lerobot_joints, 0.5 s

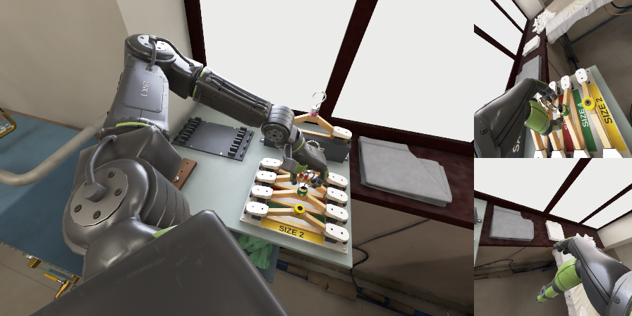R joints 95 27 -65 87 -119 97 -128, 579 -113 398, 0 0 -100, 100 0 0, 96, tips 15 -12 123, 21 106 124, 4 106 125, -13 107 122, -28 104 102. L joints 106 68 -127 119 72 -32 19, 435 238 142, -1 0 -100, -77 63 1, 41, tips 15 -19 124, 24 -75 125, 6 -75 125, -10 -40 66, -21 -39 59. Torso joints 465. Base. Head 54 48. Camera 71 65 636, 39 54 -74, 81 -59 0
{"right_j1.pos": 94.5, "right_j2.pos": 27.0, "right_j3.pos": -64.7, "right_j4.pos": 86.7, "right_j5.pos": -119.3, "right_j6.pos": 96.6, "right_j7.pos": -128.4, "right_grip.pos": 100, "right_thumb_x.pos": 14.9, "right_thumb_y.pos": -12.0, "right_thumb_z.pos": 123.1, "right_index_x.pos": 21.1, "right_index_y.pos": 105.6, "right_index_z.pos": 124.2, "right_middle_x.pos": 3.9, "right_middle_y.pos": 106.3, "right_middle_z.pos": 125.3, "right_ring_x.pos": -12.5, "right_ring_y.pos": 106.7, "right_ring_z.pos": 121.6, "right_little_x.pos": -28.2, "right_little_y.pos": 104.4, "right_little_z.pos": 102.2, "left_j1.pos": 105.8, "left_j2.pos": 68.0, "left_j3.pos": -127.0, "left_j4.pos": 118.6, "left_j5.pos": 72.4, "left_j6.pos": -32.0, "left_j7.pos": 18.6, "left_grip.pos": 43, "left_thumb_x.pos": 14.9, "left_thumb_y.pos": -18.8, "left_thumb_z.pos": 124.0, "left_index_x.pos": 23.5, "left_index_y.pos": -74.8, "left_index_z.pos": 125.2, "left_middle_x.pos": 5.9, "left_middle_y.pos": -74.7, "left_middle_z.pos": 124.8, "left_ring_x.pos": -9.9, "left_ring_y.pos": -40.1, "left_ring_z.pos": 66.4, "left_little_x.pos": -21.5, "left_little_y.pos": -39.2, "left_little_z.pos": 59.5, "t1.pos": 465.0, "forward.pos": 0.0, "left.pos": 0.0, "turn_left.pos": 0.0, "pan.pos": 54.1, "tilt.pos": 47.8}

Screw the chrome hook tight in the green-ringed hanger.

{"right_j1.pos": 94.5, "right_j2.pos": 26.9, "right_j3.pos": -64.6, "right_j4.pos": 86.7, "right_j5.pos": -119.3, "right_j6.pos": 96.6, "right_j7.pos": -128.4, "right_grip.pos": 100, "right_thumb_x.pos": 14.9, "right_thumb_y.pos": -12.0, "right_thumb_z.pos": 123.1, "right_index_x.pos": 21.1, "right_index_y.pos": 105.6, "right_index_z.pos": 124.3, "right_middle_x.pos": 3.9, "right_middle_y.pos": 106.3, "right_middle_z.pos": 125.3, "right_ring_x.pos": -12.6, "right_ring_y.pos": 106.7, "right_ring_z.pos": 121.6, "right_little_x.pos": -28.2, "right_little_y.pos": 104.3, "right_little_z.pos": 102.2, "left_j1.pos": 97.9, "left_j2.pos": 68.0, "left_j3.pos": -121.0, "left_j4.pos": 121.6, "left_j5.pos": 53.0, "left_j6.pos": -37.4, "left_j7.pos": 43.9, "left_grip.pos": 43, "left_thumb_x.pos": 15.0, "left_thumb_y.pos": -18.9, "left_thumb_z.pos": 124.0, "left_index_x.pos": 23.6, "left_index_y.pos": -74.7, "left_index_z.pos": 125.0, "left_middle_x.pos": 5.8, "left_middle_y.pos": -75.2, "left_middle_z.pos": 124.8, "left_ring_x.pos": -10.0, "left_ring_y.pos": -40.7, "left_ring_z.pos": 66.5, "left_little_x.pos": -21.3, "left_little_y.pos": -39.2, "left_little_z.pos": 59.5, "t1.pos": 465.8, "forward.pos": 0.0, "left.pos": 0.0, "turn_left.pos": 0.0, "pan.pos": 54.1, "tilt.pos": 47.7}
